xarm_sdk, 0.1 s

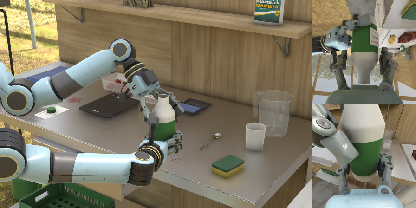R 662 81 182, 43 90 -9, 90 -43 0, 61. L 659 51 245, 45 -53 -72, 77 64 1, 87. Camera 457 -1163 791, 13 92 -37, 99 -15 -1
right.set_servo_cartesian([661.8, 80.7, 182.0, 176.9, -85.1, 67.6])
right.set_gripper_position(502)
left.set_servo_cartesian([658.7, 51.4, 244.7, 179.3, 44.0, 129.4])
left.set_gripper_position(707)

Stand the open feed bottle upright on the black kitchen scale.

right.set_servo_cartesian([661.7, 80.6, 182.5, 176.6, -85.0, 67.9])
right.set_gripper_position(427)
left.set_servo_cartesian([660.3, 50.4, 244.0, 179.4, 44.0, 129.8])
